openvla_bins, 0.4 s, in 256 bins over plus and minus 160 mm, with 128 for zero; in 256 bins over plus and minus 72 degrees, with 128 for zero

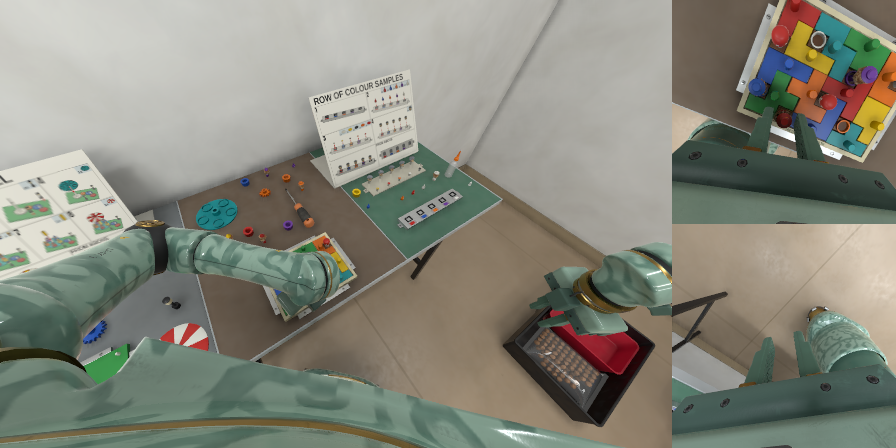R 446 195 485, 0 60 80, -2 80 -60, 26. L -81 173 542, -20 43 88, 72 -55 42, 28. Base. Camera 584, 0 -60 -80

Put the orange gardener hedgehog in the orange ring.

128 128 128 128 128 128 61 129 113 109 128 127 128 66 128 128 128
